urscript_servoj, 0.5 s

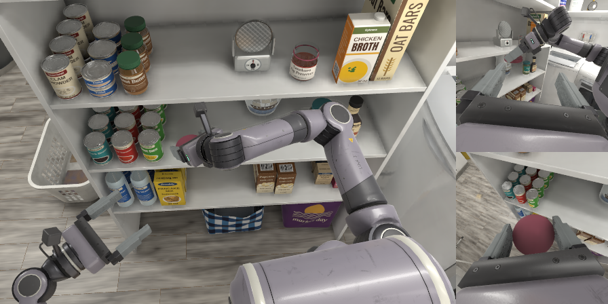R joints 101 38 -78 111 55 -96 -103, 536 -189 1210, 75 -15 -65, -19 -98 0, 74. L joints 77 41 -66 90 -21 50 -77, 476 38 1243, -8 -100 2, -99 8 -8, 94. Torso joints 438. Camera 99 144 1895, 41 -44 -80, -75 -67 -1
servoj([1.7652, 0.6709, -1.3637, 1.9290, 0.9650, -1.6808, -1.8042]) # right
rq_move(54) # right
servoj([1.3383, 0.7124, -1.1603, 1.5683, -0.3717, 0.8747, -1.3411]) # left
rq_move(0) # left
set_torso([0.438])

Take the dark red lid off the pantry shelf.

servoj([1.8090, 0.3701, -1.3454, 1.8874, 0.9939, -1.7830, -1.6773]) # right
rq_move(81) # right
servoj([1.1807, 0.6709, -1.0998, 1.4394, -0.2857, 0.9610, -1.4546]) # left
